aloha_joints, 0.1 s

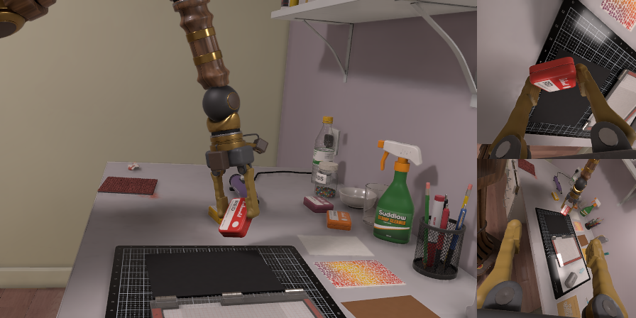R joints 143 50 31 120 14 -42 51, 377 -102 388, -9 91 -40, 89 26 38, 100. L joints 122 28 -17 97 48 -11 7, 458 476 91, 26 1 -97, 96 -7 26, 55. Torso joints 434. Camera 918 -314 392, -50 84 -21, 85 52 8
[2.132, 0.496, -0.294, 1.685, 0.830, -0.193, 0.124, 0.55, 2.488, 0.878, 0.538, 2.102, 0.242, -0.737, 0.896, 1.00, 0.434]

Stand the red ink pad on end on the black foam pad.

[2.133, 0.434, -0.211, 1.766, 0.796, 0.053, 0.080, 0.45, 2.488, 0.878, 0.538, 2.102, 0.242, -0.737, 0.896, 1.00, 0.434]
